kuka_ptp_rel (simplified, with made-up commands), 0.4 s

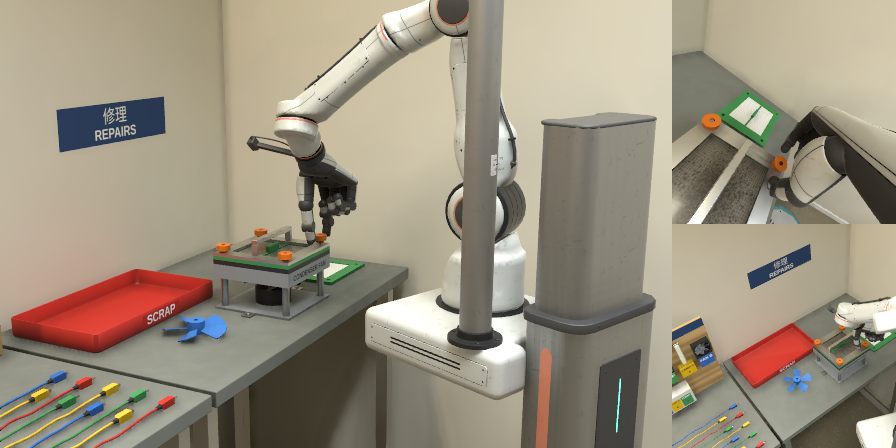R joints -20 2 125 -64 69 94, 514 23 153, 1 0 -100, 40 -92 0, 30, tips 22 30 176, 22 102 178, 9 62 105, -14 57 94, -30 56 85. Torso joints 539. Base. Camera -953 1188 605, 75 -62 -23, -64 -77 0

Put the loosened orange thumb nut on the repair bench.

GRIP(22.9)
SET_thumb({thumb_x -0.1, thumb_y 2.1, thumb_z 0.0})
SET_index({index_x 0.0, index_y -2.9, index_z 0.1})
